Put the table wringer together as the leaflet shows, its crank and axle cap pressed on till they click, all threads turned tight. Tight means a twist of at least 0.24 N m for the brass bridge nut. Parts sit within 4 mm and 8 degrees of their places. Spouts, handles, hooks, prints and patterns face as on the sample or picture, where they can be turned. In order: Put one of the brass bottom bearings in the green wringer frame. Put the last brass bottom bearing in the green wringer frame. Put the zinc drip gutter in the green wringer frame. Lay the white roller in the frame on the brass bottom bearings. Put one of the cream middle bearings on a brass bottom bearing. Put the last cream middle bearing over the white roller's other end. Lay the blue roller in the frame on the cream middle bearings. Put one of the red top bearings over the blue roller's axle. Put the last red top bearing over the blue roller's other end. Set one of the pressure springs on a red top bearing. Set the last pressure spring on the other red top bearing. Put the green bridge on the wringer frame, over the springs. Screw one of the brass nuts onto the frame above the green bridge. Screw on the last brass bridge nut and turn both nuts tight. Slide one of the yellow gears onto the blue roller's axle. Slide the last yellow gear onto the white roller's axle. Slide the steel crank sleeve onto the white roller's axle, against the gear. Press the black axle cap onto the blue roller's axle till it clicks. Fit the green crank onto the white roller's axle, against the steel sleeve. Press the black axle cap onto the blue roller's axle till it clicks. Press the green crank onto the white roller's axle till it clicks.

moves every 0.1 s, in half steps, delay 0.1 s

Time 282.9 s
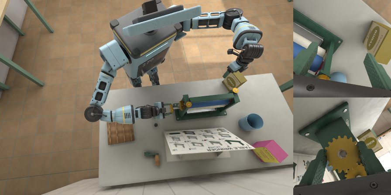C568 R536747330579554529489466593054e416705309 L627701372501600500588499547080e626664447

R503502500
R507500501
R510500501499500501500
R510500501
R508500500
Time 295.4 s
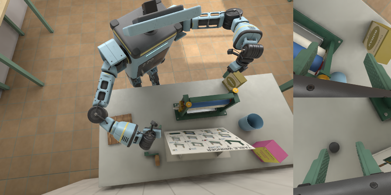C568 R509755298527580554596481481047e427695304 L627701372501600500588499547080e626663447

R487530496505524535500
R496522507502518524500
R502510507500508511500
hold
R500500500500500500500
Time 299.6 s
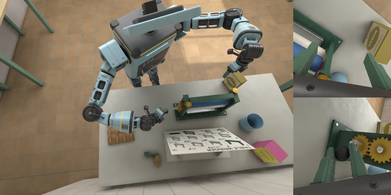C568 R528739325564558550531420552024e417700308 L627701372501600500588499547080e626664447

R539466529466480451500
R542474523468484456500
R541484514472488463500
R533492509479492472500
R524496504487494485500
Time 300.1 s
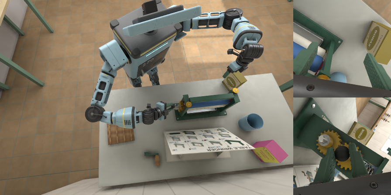C568 R539733330577545546494434575024e420705308 L627701372501600500588499547080e626664447

R518498501494498495500
R516500501499500499500
hold
hold
hold
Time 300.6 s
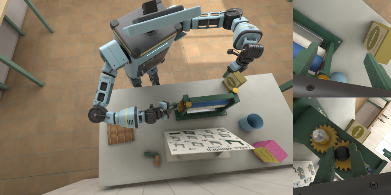C568 R542733331578544545491436576024e422706308 L627701372501600500588499547080e626664447

R500500500
hold
R504500498
R507498498500498500500
R510498501
R510500501
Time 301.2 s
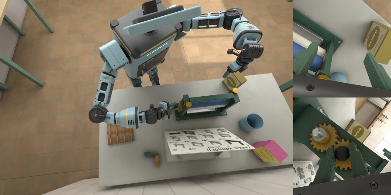C568 R543733331577544546491436576024e424707307 L627701372501600500588499547080e626664447

R510500501
R508500500
hold
hold
hold
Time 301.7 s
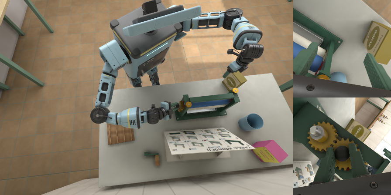C568 R545733331577544546491436576024e426707307 L627701372501600500588499547080e626664447

R509500503501502499500
R516500504
R519500504
R517500502
R518500501500502497500
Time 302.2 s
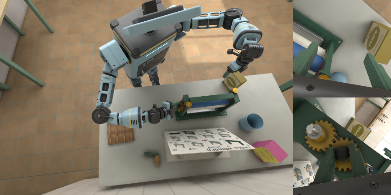C568 R547733331577544546491436576024e428708307 L627701372501600500588499547080e626664447

R523500502500502497500
R526500502
R530500503
R531500505
R534500505
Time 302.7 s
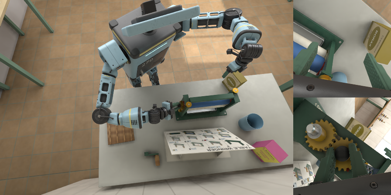C568 R547733331577544546491436576024e429708306 L626701372501600500588499547080e626664447

hold
hold
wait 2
R523500505
R516500504
R507500501500500500500
